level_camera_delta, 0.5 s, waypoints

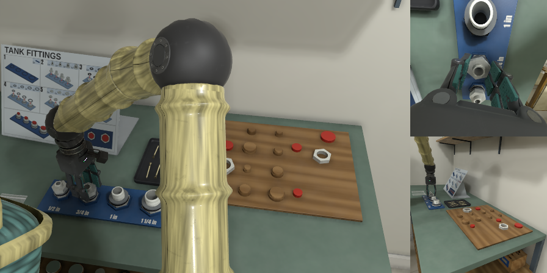R -337 812 693, 0 100 0, -41 0 -91, 42. Base. Camera 869, -1 67 74, 100 1 0

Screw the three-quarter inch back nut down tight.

R500500500500500500513 B500500500
